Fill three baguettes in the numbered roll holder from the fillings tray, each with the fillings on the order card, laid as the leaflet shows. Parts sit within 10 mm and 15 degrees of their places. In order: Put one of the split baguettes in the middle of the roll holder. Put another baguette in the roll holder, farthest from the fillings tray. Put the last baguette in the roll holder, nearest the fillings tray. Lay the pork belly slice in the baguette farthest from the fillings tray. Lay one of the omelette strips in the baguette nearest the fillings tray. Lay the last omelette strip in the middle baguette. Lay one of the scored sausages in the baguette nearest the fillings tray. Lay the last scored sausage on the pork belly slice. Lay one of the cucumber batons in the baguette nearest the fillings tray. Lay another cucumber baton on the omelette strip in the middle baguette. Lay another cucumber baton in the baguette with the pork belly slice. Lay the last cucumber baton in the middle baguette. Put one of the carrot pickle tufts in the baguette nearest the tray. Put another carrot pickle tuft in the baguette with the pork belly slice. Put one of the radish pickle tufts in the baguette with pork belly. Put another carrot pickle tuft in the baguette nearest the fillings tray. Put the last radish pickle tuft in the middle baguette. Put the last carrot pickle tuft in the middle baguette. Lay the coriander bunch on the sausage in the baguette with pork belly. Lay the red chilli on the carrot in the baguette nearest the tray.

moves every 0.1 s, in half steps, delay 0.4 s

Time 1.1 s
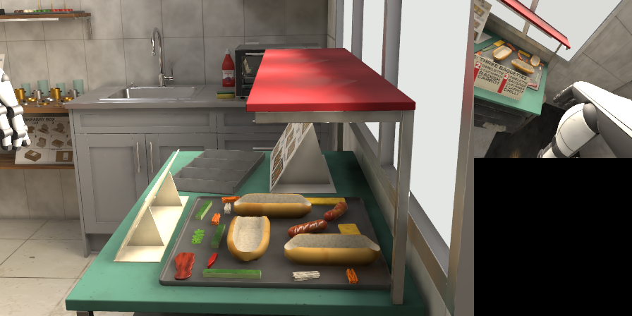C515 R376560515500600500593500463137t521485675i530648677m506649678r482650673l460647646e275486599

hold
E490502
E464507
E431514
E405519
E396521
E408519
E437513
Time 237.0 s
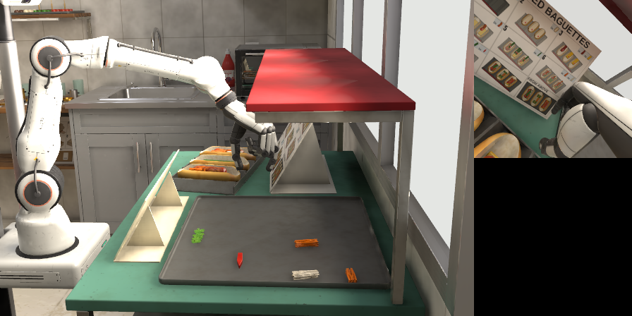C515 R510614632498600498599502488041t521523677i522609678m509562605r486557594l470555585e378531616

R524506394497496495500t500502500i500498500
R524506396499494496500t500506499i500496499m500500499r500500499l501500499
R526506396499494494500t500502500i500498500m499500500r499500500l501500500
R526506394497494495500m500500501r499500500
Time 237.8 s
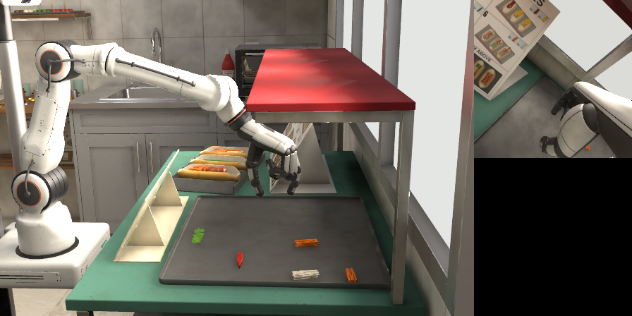C515 R522618586504600496600496498037t521527677i522607678m508562605r486557594l470555584e389534606

R523506401499494494500
R521504409499496494500
R518504424499496494500t500498500i500502500
R513504448
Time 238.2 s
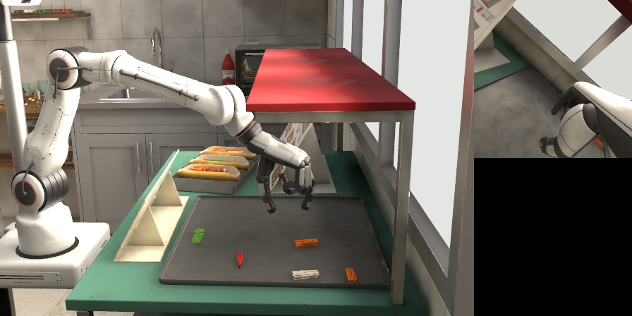C515 R529620563507600496600493503038t521525677i522607678m509562606r486557594l470555585e399539597

R507502468497500497500
R503500485
hold
hold
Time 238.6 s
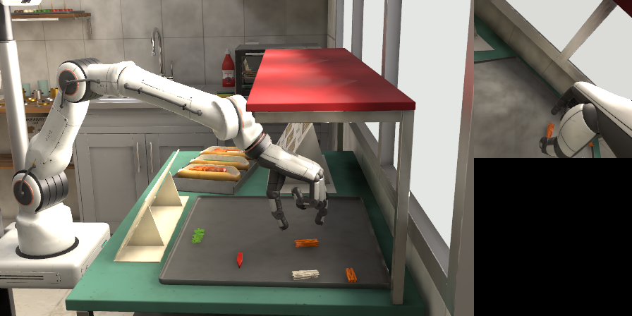C515 R533621544510599496599490507039t521525677i522608678m509562606r486557594l470555585e406545589

hold
hold
hold
R498496502
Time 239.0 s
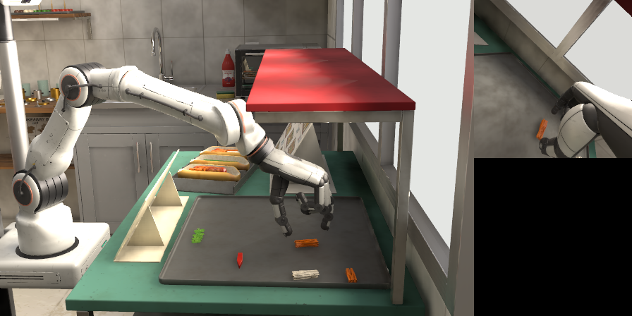C515 R534621541511599495599489507041t521524677i522609678m509562606r486557594l470555585e406546588

R499496504
hold
hold
hold
R498504500501496504500
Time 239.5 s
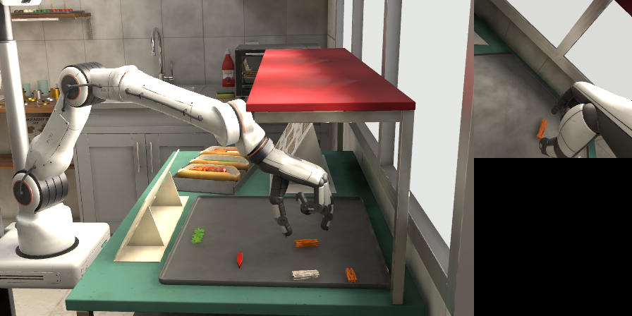C515 R534621541511599495599489507041t521524677i522609678m509562606r486557594l470555585e406546588

R498512498500496508500
R500524498500496510500
R500530502500498508500
R500528500499498506500
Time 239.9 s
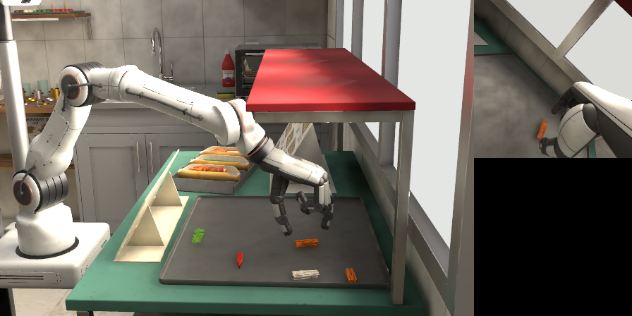C515 R534621542511599495599489507041t521524677i522609678m509562606r486557594l470555585e406546588

R500518500501500504500
R498508500500500502500
hold
hold
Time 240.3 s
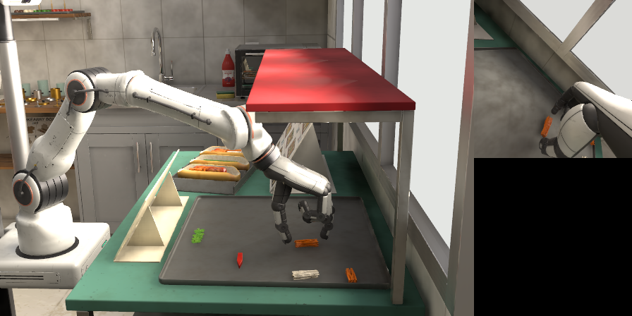C515 R534628541504600495599497510041t521524677i522609678m509562606r486557594l470555585e410549586

Rt501504500i500497500
Rt501510500i500492500
Rt501513500i500488500
Rt500513500i499488500
Rt500501499i500499499m500500499r500500499
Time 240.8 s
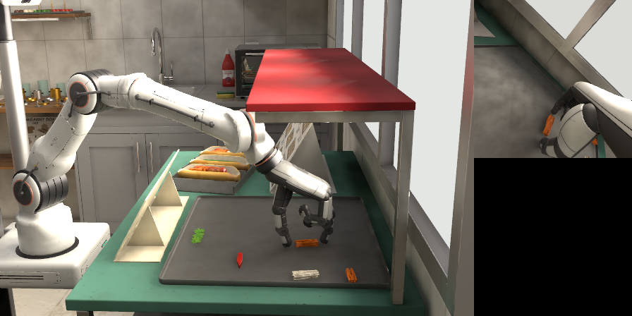C515 R534629541503600495599498510040t521524677i522609678m509562606r486557594l470555585e411550586

Rt500504498i500496498m500500497r500501497l500501498
Rt501506498i501494498m500499495r500500496l501500496
Rm500500495r500500496l501501496
Rt501507499m500500495r500500496l501501496
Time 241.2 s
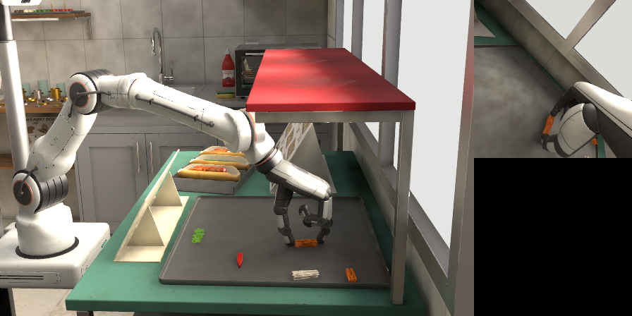C515 R534629541503600495599498510028t521532678i521601679m509562606r486557594l470555585e411550586

Rm500500495r500500496l501501496
Rm500500496r500501496
R498498500m500500496r500501496l500501497
R497488503501500496500m500500496r500501496l500501497
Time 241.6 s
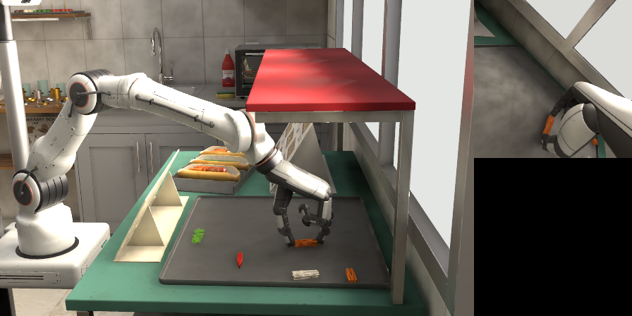C515 R534629541503600495599498510028t521532676i522601677m509562600r486557590l470556581e411550586

R492478510501502494500m500500496r499501496l500501497
R484474520m500501496r499501496l500501497
R479476535499502496500
R471482554500504498500m500502498r500502498l500501498
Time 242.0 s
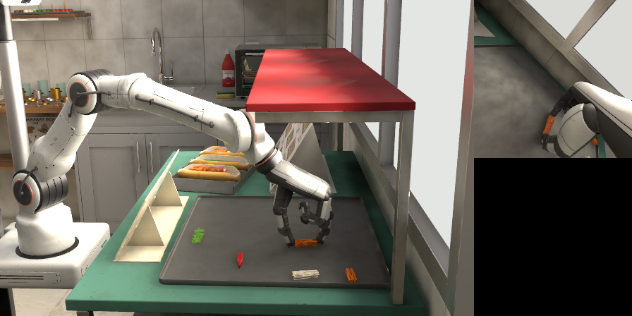C515 R534629541503600495599498510028t521532676i521601677m509562595r486558585l470557576e410549586

R462484570500506502500
R459482583501508504500
R456482590499508504500t500507499r499502499
R455482594499508506500
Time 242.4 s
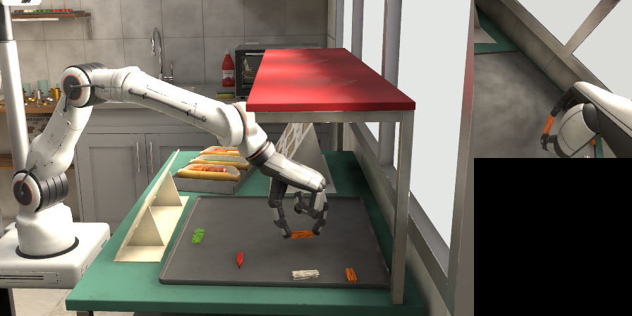C515 R532625546506600495599494509028t521532676i521601677m509562590r486558581l469559573e406545590

R457480592501508506500
R456480590501506506500
R457480592499506506500
R455482594502508508500
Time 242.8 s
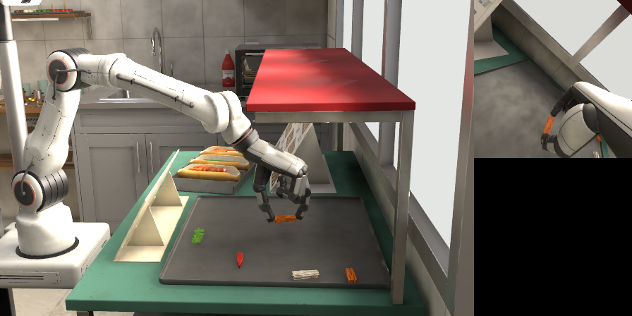C515 R523621563505600495600495503029t521532676i521601677m509564589r486560580l469559572e394537600

R455482594502508508500
R457482592502508508500
R456480590502508508500
R457482592502508508500
